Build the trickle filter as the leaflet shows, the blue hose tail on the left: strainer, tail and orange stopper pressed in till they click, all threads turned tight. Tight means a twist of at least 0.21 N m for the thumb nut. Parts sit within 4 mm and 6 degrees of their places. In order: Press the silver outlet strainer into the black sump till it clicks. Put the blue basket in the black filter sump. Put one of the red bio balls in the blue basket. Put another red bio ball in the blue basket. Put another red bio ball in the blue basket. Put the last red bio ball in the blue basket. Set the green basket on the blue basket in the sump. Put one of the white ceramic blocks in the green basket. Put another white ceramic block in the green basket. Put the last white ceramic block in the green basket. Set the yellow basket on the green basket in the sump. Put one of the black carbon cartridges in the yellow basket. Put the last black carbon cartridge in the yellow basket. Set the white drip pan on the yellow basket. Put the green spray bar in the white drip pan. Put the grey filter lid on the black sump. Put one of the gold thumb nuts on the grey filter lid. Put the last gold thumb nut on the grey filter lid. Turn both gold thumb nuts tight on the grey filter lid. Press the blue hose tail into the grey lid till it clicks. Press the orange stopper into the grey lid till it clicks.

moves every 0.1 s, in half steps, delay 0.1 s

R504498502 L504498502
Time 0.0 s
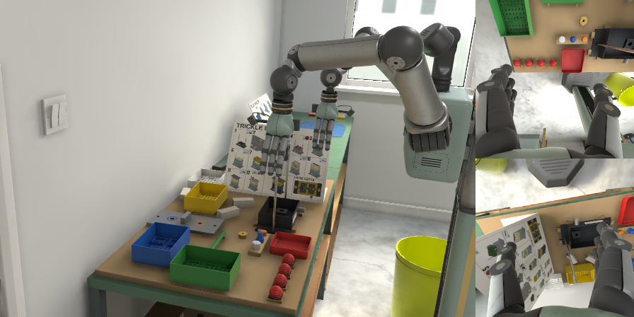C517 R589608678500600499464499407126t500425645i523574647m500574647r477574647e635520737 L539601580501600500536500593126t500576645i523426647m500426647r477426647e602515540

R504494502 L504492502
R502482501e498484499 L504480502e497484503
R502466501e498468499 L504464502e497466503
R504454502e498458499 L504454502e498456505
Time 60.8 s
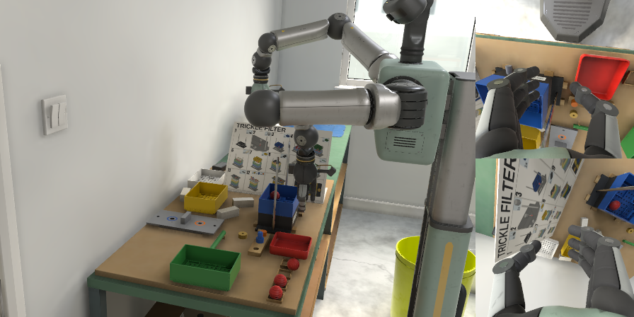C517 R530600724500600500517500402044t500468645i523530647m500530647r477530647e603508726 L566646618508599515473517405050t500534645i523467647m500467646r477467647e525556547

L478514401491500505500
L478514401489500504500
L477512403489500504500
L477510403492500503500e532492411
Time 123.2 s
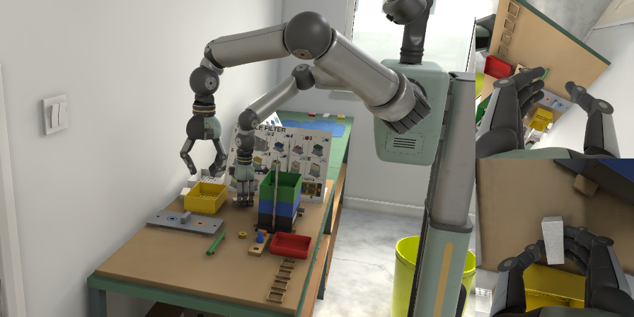C517 R516671684500600500517500401026t500478644i523521646m500521646r477521646e572556711 L487600559501600499401501483034t500527645i523475647m500475647r477475647e544509516

R502482501t500531483i500484494m500484494 L502498501500506500500
R503464499t500530484i500483494m500483494r500483494 L504498502500510500500
R501436494502506501500t500529485e500458500 L504498500499518502500
R500410491504510500500 L503498499499526502500
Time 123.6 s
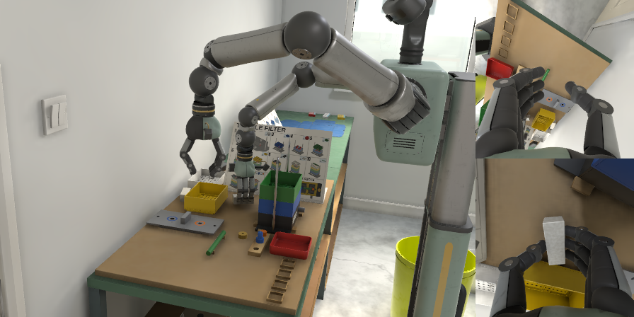C517 R516664684500600501515501401024t500480643i523522646m500521646r477521646e573550712 L487600560501600499400501491034t500527645i523475647m500475647r477475647e544509516

R498398490507512499500 L503496497500530500500
R498396488508512497500 L503498497500530500500e494508504
R505396485508514497500 L501498498500530500500
R515398480507516499500 L501500498500528500500
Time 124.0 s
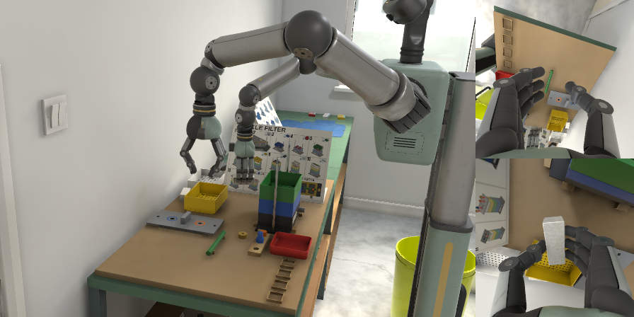C517 R516644682501600506508505400024t500480643i523521646m500521646r477521646e573541712 L487600559501600499401501511034t500527645i523475647m500475647r477475647e544509516

R536412472509518500500e506436485 L502498501500522500500
R558430466510520498500e507430479 L504496502500514500500
R577452457512520498500e507436475 L504496500
R590478454512520498500e505454478
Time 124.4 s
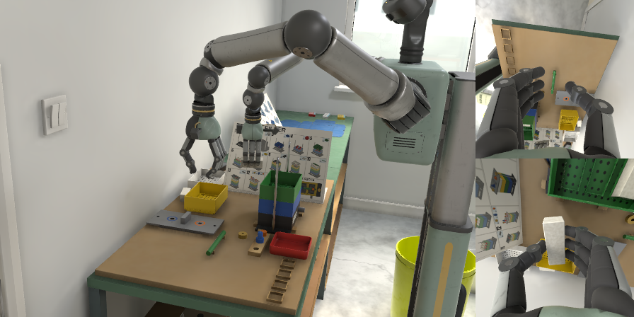C517 R525627675503599512493512401024t500480643i523521646m500521646r477521646e575526710 L486600559501600499403501525034t500527645i523475647m500475647r477475647e544508516

R596492455512522498500e500464474
R596502461512522498500e495476476
R587522470509520500500e487502479
R572538481509518500500
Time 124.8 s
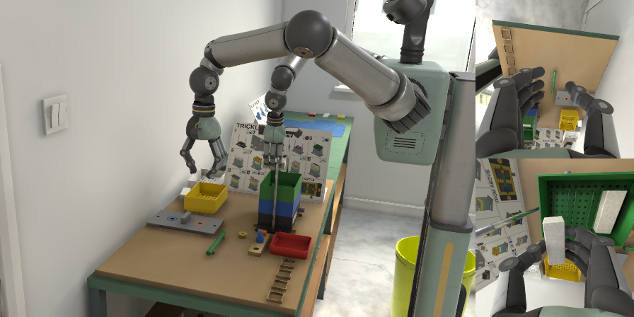C517 R547627665506598521477522405024t500480643i523521646m500521646r477521646e576518704 L487600559501600499403501525034t500527645i523475647m500475647r477475647e544508516

R545544491
R516536498
R504520502
R502506501
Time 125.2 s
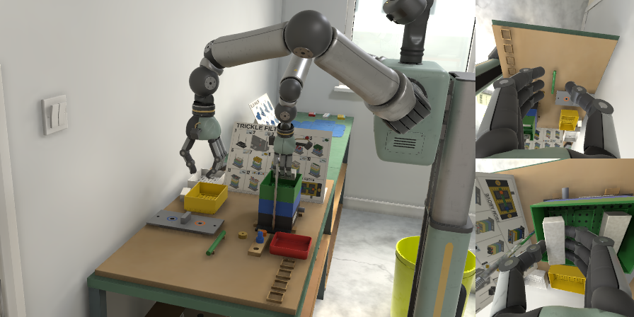C517 R552635664507597523473524407024t500480643i523521646m500521646r477521646e572523703 L486600559501600499403501525034t500527645i523475647m500475647r477475647e544509516

hold
hold
R503508499497502501500 Lt500503500i500496500m500497500r500497500
R503518499496504500500 Lt500507500i500493500m500493500r500493500
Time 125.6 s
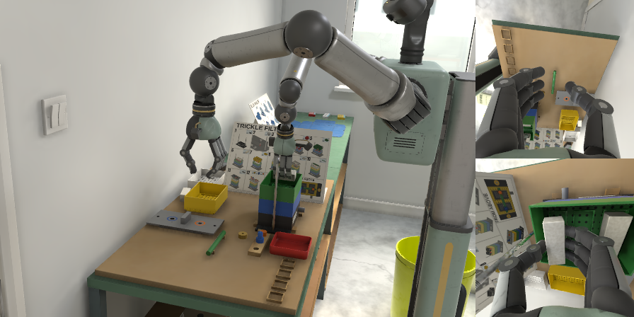C517 R552635664507597523472524407024t500480643i523521646m500521646r477521646e572523703 L487600559501600499403501525034t500527645i523475647m500475647r477475647e544508516

R504526502497502501500 Lt500510500i500490500m500490500r500490500
R503528503 Lt500512500i500489500m500489500r500489500
R503522503 Lt500513500i500488500m500488500r500488500
R504516502 Lt500513500i500488500m500488500r500488500
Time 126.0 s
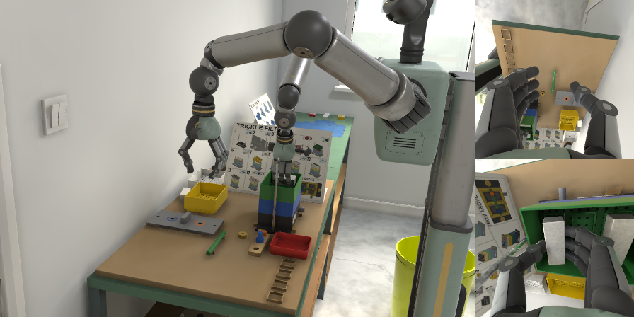C517 R552641664507597521471522407024t500480643i523521646m500521646r477521646e571527704 L486600559501600499403501525054t500536645i523465647m500465647r477465647e544509516

R503508499 Lt500513500i500488500m500488500r500488500
Lt500513500i500488500m500488500r500488500
Lt500513500i500488500m500488500r500488500
Lt500513500i500488500m500488500r500488500
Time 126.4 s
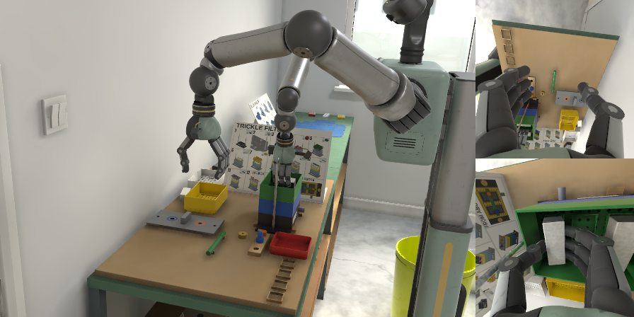C517 R552643664507597521471522407024t500480643i523521646m500521646r477521646e571529703 L487600559501600499403501525082t500550645i523451647m500451647r477451647e544508516

Lt500513500i500488500m500488500r500488500
Lt500514500i500488500m500488500r500488500
Lt500512500i500488500m500488500r500488500
Lt500512500i500489500m500488500r500489500
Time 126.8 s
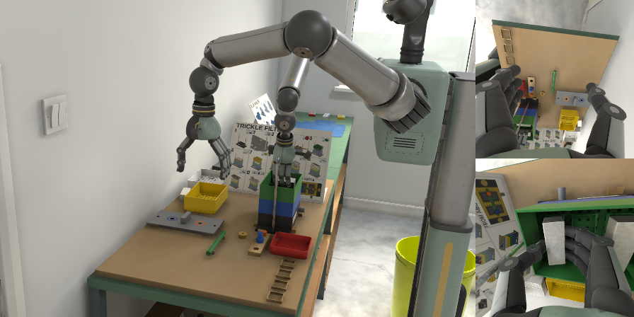C517 R552643664507597521471522407024t500480643i523521646m500521646r477521646e571529703 L486600559501600499403501525111t500565646i523436647m500436647r477436647e544509516

Lt500508499i500492499m500492499r500492499
Lt500506499
Li500498500m500499500r500498500
Rt500521491i500487496m500487496r500487496 Lr500499500
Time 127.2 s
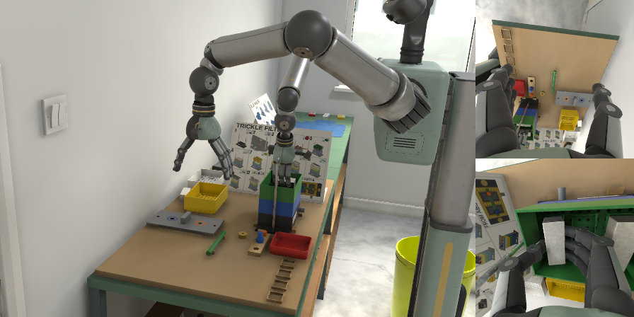C517 R552643664507597521471522407024t500480643i523521646m500521646r477521646e571529703 L486600559501600499403501525126t500574645i523427646m500426646r477427646e544509516

Rt500506498i500496499m500496499r500496499
Rt500499500i500501500m500501500r500501500
hold
Ri500501500m500501500r500501500
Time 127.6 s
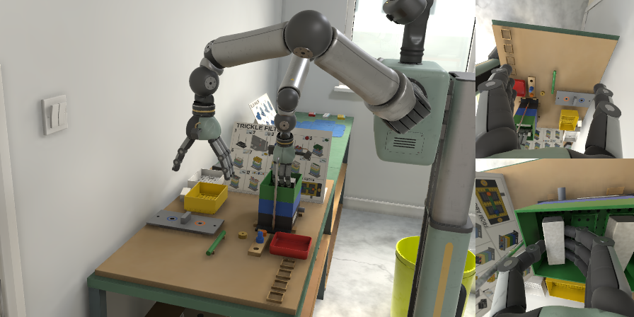C517 R552643664507597521471522407028t500478644i523523646m500523646r477523646e571529703 L486600559501600499403501525126t500576645i523426647m500426647r477426647e544509516

Rt500500499i500501500m500501500r500501500
Ri500501500m500501500
hold
hold
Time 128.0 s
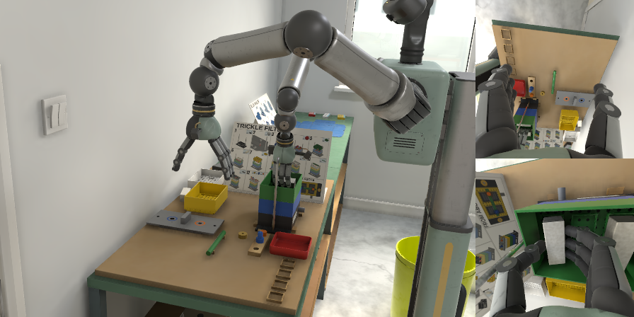C517 R552643664507597521471522407029t500477643i523524646m500524646r477524646e571529703 L486600559501600499403501525126t500576645i523426647m500426647r477426647e544509516

hold
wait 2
R502496501
R502482501t500500501
R497464501500502500500
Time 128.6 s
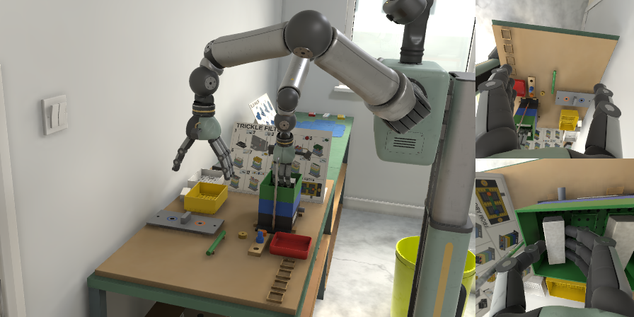C517 R552641664507597521471522407029t500477643i523524646m500524646r477524646e571528704 L486600559501600499403501525126t500576645i523426647m500426647r477426647e544509516

R479444504497510503500e517462505
R460432511496518505500t500499501
R446430524494526508500t500497501r500501500
R439434539494530508500i500501500m500501500
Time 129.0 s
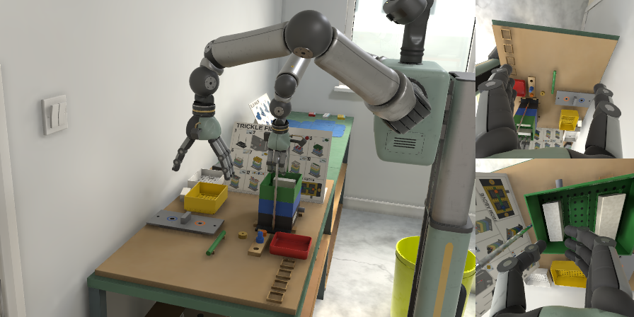C517 R544628666505598517459518411030t500476644i523524646m500524646r477524646e576520707 L487600559501600499403501525126t500576645i523426647m500426647r477426647e544509516

R451442562492532508500
R463446580492532508500t500498500
R477454593492528508500
R482458597493526506500e549490548
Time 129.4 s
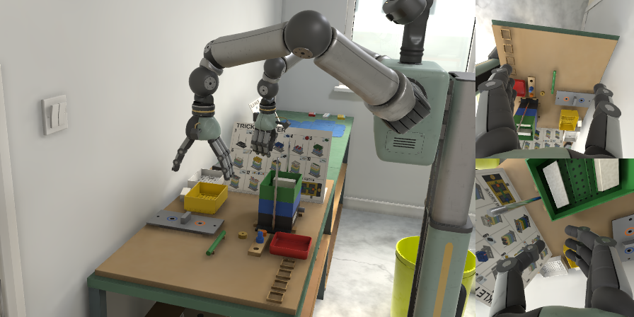C517 R535616682503599511439511421033t500474645i523525646m500525646r477525646e586517718 L486600559501600499403501525126t500576645i523426647m500426647r477426647e544509516

R485462598493528506500e548492540
R485462598493526506500
R489464596494524504500
R486462597495526502500
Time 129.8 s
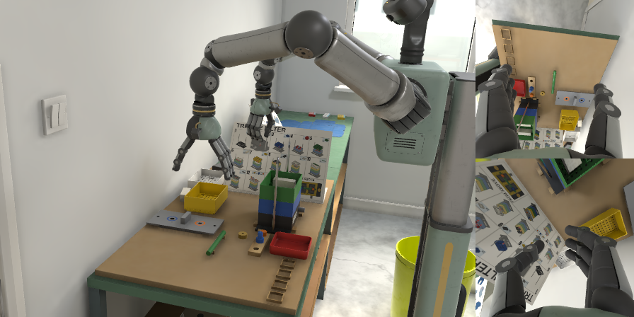C517 R531608703501600504424504435034t500474645i523525646m500525646r477525646e597516727 L487600559501600499403501525126t500576645i523426647m500426647r477426647e544509516

R487464595495526502500
R488466587496524505500
R492474564497518503500e505496502
R498484540497510501500e497494497
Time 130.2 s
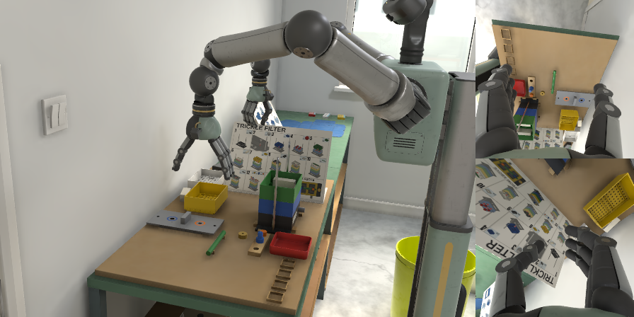C517 R528602720500600500415500447034t500474645i523525646m500525646r477525646e601516730 L486600559501600499403501525126t500576645i523426647m500426647r477426647e544509516

R499490517500504500500
hold
hold
hold
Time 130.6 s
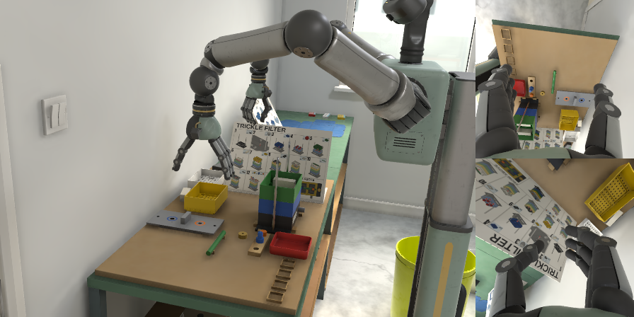C517 R528600724500600500413500450034t500474645i523525646m500525646r477525646e601515729 L487600559501600499403501525126t500576645i523426647m500426647r477426647e544508516

hold
hold
B503498500
B511494500
B522487500
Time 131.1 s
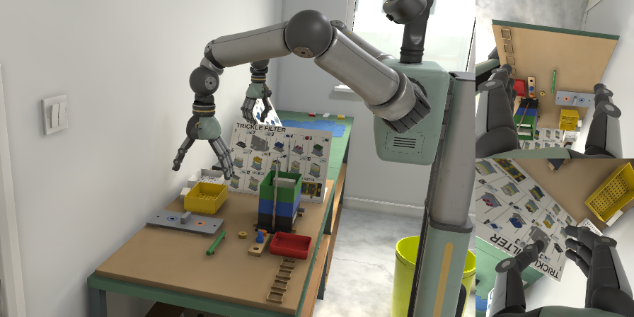C517 R527600724500600500413500450034t500474645i523525646m500525646r477525646e600515731 L486600559501600499403501525126t500576645i523426647m500426647r477426647e543508517

B533481500
B539476500
B544473499
B546473499
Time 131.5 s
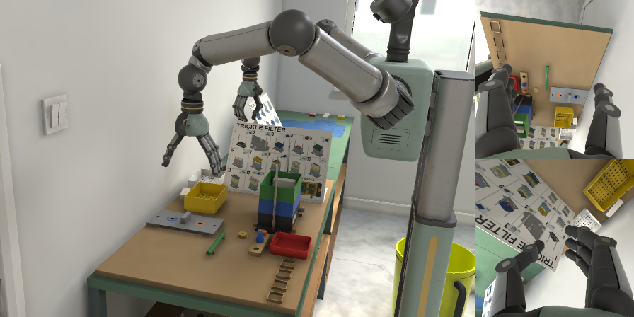C517 R515601737500600500413500450034t500474645i523525646m500525646r477525646e587515745 L474601572501600499403501525126t500576645i523426647m500426647r477426647e529509532

B544475499
B538477500
B531481500
B522486500
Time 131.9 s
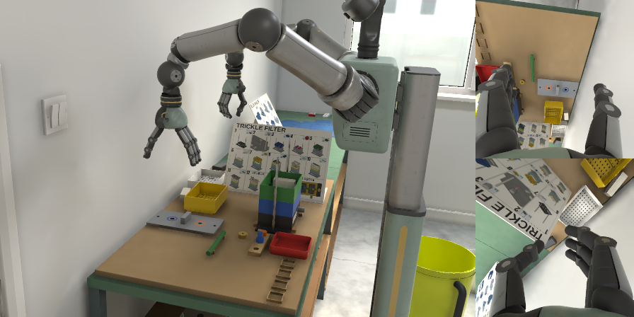C517 R501601753500600500413500450034t500474645i523525646m500525646r477525646e574515760 L459600589501600499403502525126t500576645i523426647m500426647r477426647e516508546

B511493499
hold
hold
hold
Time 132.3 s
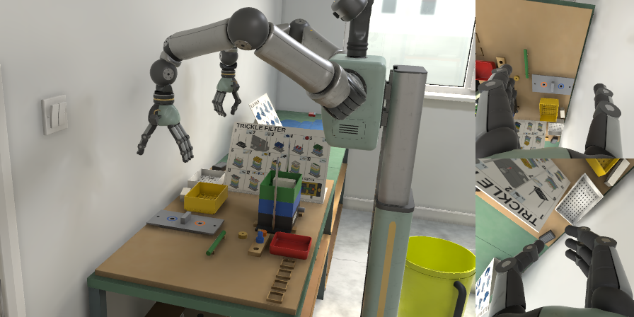C517 R498600757500600500413500450034t500474645i523525646m500525646r477525646e572515762 L456600593501600499403501526126t500576645i523426647m500426647r477426647e514508548

hold
hold
hold
hold
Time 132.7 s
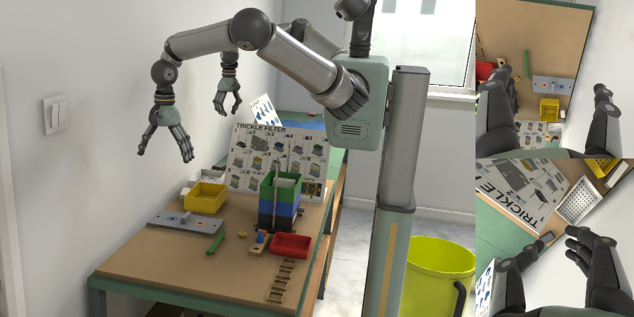C517 R498600757500600500413500450034t500474645i523525646m500525646r477525646e572515762 L456600592501600499403501526126t500576645i523426647m500426647r477426647e514509549

hold
hold
Rt500499500i500501500m500501500r500501500 L504500502
R500500500500506500500t500497500i500503500m500503500r500503500 L505506513
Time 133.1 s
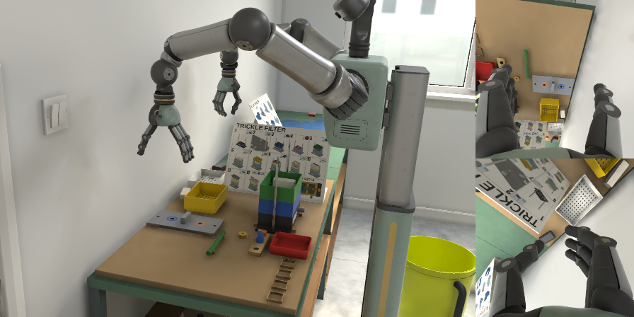C517 R498600757500600500413500450034t500474645i523525646m500525646r477525646e572515762 L456600592501600499403501526126t500576645i523426647m500426647r477426647e514508549

R500500500500512500500 L511516531
R503498499500520500500 L518528558
R504498500500528500500e495498496 L526540581
R504500500500532500500e495490491 L531546590e464536543
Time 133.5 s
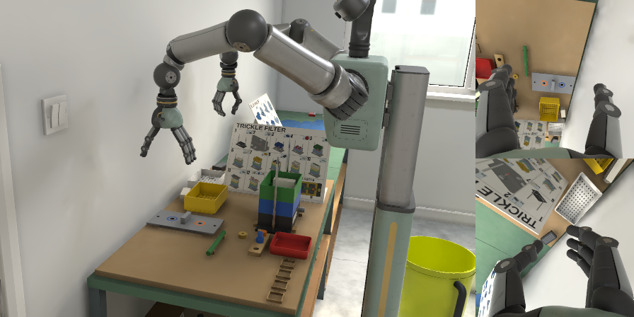C517 R498600756500600500409500458039t500471645i523528647m500528647r477528647e572516762 L458604599501600499403501526126t500576645i523426647m500426647r477426647e511510552

R503498499502534501500 L531546590
R501496498502534501500 L530548592502500501500
R501498498500534500500 L530546592
R501498498500534500500 L530546592
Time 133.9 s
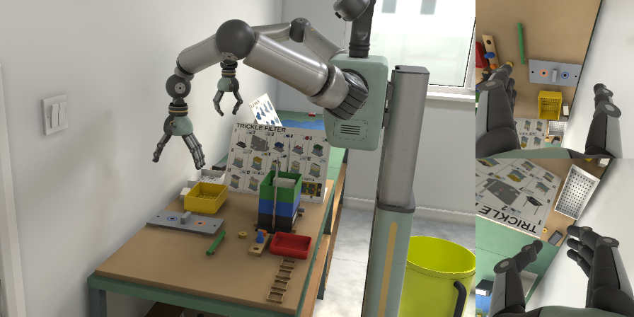C517 R498600757500600500401500486040t500471645i523528647m500528647r477528647e571515762 L465616622501600499403501526126t500576645i523426647m500426647r477426647e503518566

R503498499500530500500 L530546592
R503498497500524500500e495496496 L531548594e482528582
R503498497500516500500 L530548592e486528581
L530546592e489536585
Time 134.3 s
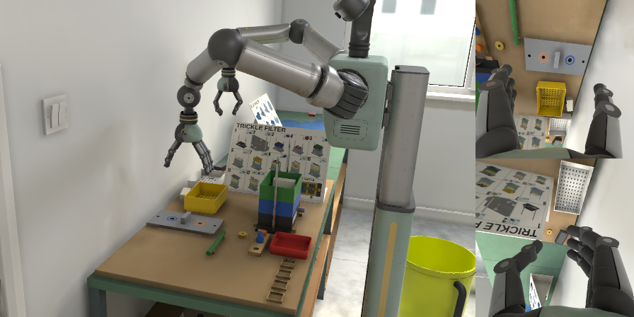C517 R498600757500600500400500505040t500471645i523528647m500528647r477528647e571515762 L470625639501600499403501526126t500576645i523426647m500426647r477426647e499522578

L530546592e494540585
L529546589e500538585
L530548592502502501500e505542587
L529548589e512544588
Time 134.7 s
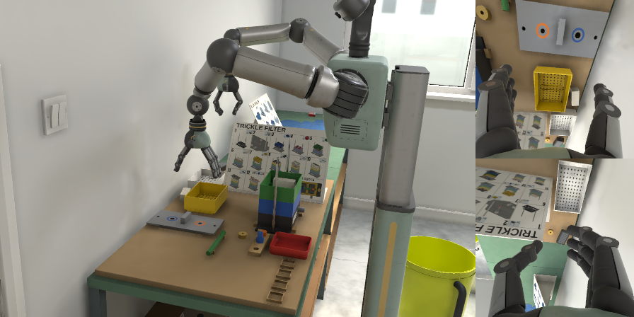C517 R498600757500600500400500508040t500471645i523528647m500528647r477528647e571515762 L477637662501600499403501526126t500576645i523426647m500426647r477426647e499532602

L530550587
L526554581501500503500
L522558571
L514552539
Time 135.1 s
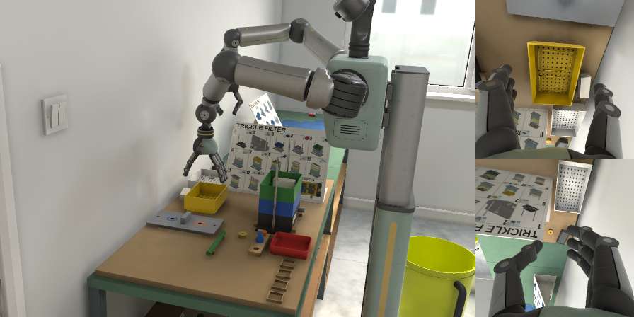C517 R498600757500600500400500508040t500471645i523528647m500528647r477528647e571515762 L483649681501600499403501526126t500576645i523426647m500426647r477426647e503543620

L507538509
L502520496
hold
L502498496502500501500
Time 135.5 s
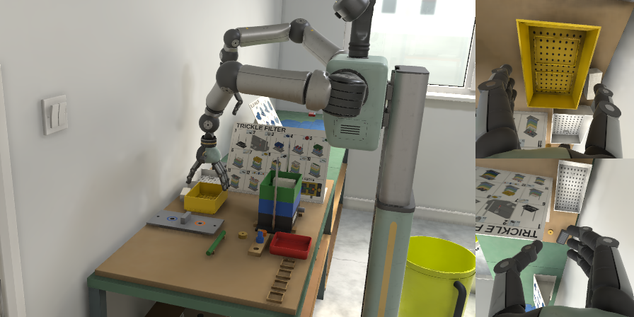C517 R498600756500600500400500508040t500471645i523528647m500528647r477528647e571515762 L484656685501600499403501526126t500576645i523426647m500426647r477426647e504547622

hold
L501498498
hold
hold
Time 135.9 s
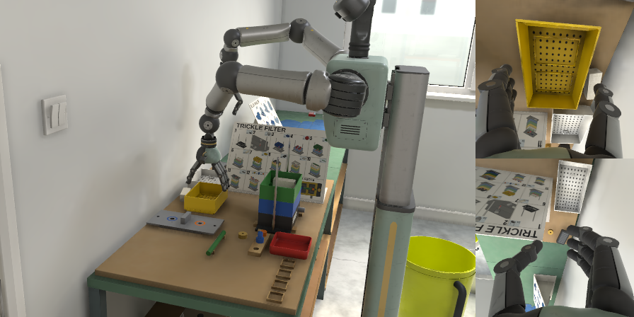C517 R498600757500600500400500508040t500471645i523528647m500528647r477528647e571515762 L484656685500600500403500526126t500576645i523426647m500426647r477426647e504547622

R502498495 L501498494
R501498494
hold
hold
